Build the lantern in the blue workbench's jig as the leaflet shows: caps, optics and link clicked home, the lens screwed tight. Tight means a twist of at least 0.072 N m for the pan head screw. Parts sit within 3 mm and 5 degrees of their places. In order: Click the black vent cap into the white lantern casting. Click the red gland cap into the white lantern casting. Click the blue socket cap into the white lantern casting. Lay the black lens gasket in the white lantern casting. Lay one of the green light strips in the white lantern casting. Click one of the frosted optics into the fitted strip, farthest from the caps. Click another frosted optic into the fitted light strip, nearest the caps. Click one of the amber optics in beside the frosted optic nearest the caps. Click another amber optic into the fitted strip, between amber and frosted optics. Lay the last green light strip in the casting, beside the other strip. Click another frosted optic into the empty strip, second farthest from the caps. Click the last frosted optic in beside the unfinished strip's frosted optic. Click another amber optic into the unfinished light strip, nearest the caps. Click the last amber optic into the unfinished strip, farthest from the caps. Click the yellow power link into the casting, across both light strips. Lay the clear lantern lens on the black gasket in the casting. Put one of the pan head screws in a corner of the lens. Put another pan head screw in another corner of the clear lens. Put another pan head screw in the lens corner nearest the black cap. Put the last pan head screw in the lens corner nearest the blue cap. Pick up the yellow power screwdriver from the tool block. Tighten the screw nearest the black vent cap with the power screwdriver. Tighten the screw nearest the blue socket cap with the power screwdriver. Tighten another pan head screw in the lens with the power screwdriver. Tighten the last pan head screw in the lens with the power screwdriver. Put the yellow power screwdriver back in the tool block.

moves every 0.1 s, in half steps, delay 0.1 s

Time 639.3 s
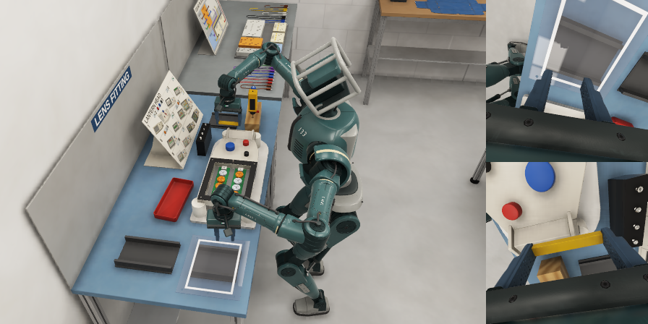C542 R479798634500600501401500515091e526742695 L479800476500600500400500502041e548756447

R507502397
R507506397e449478431
R509512397
R508518399
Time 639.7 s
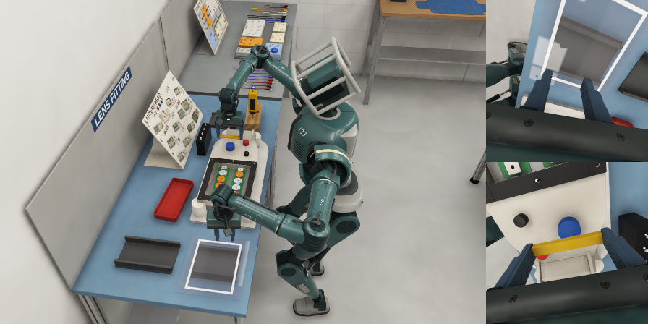C542 R481799611500600501401500516091e513738681 L479800476500600500400500502041e548756447

R508526399
R506540413
R504552430498500501500
R503552461
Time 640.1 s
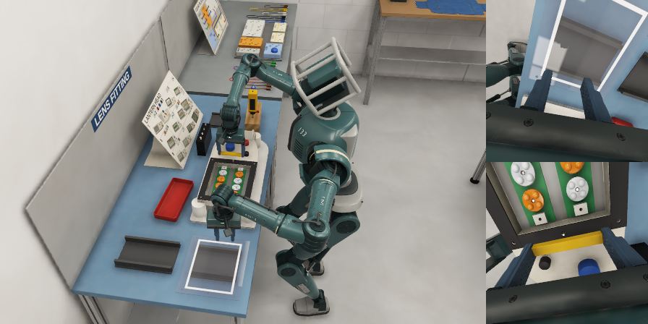C542 R483807590500600501401500515091e503738663 L479800476500600500400500502041e548756447

R501544485
R501524497
hold
hold
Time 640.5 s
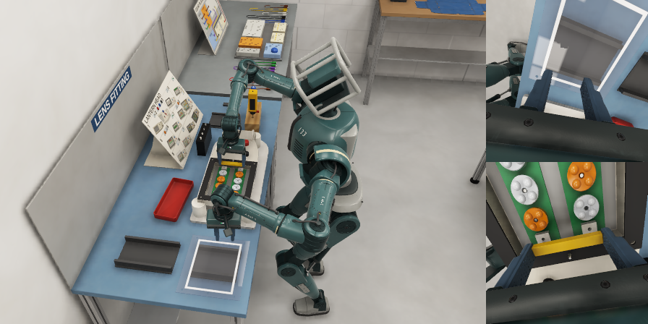C542 R483814587500600500401500516091e500742658 L479800476500600500400500502041e548756447

hold
R499510498e499500496
R501520496e497502492
R501516497 Le501490502
hold
